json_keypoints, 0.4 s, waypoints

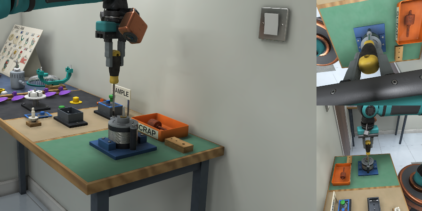R 682 -55 256, 0 0 -100, 97 -25 0, 31. Camera -278 -803 442, 83 51 -25, 53 -85 4
{"arm": {"points": [682.1, -55.6, 376.4, 657.0, -49.0, 256.5, 706.5, -61.7, 256.3]}}

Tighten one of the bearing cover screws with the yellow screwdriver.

{"arm": {"points": [684.0, -54.4, 377.3, 669.2, -69.2, 257.3, 698.4, -39.2, 257.3]}}
